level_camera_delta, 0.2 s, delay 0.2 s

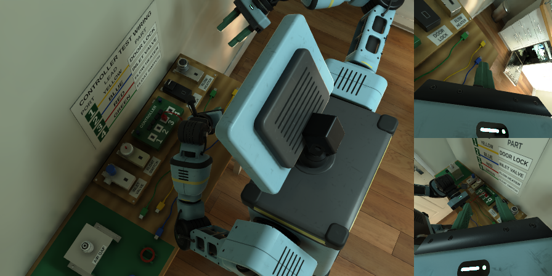R 66 1059 773, -73 53 -42, -49 1 87, 55. L 44 1288 635, 38 64 66, 88 -46 -6, 0. Base. Camera 1421, 1 92 38, 100 -1 0

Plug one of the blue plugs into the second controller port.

R500500500 L516516513513519517543
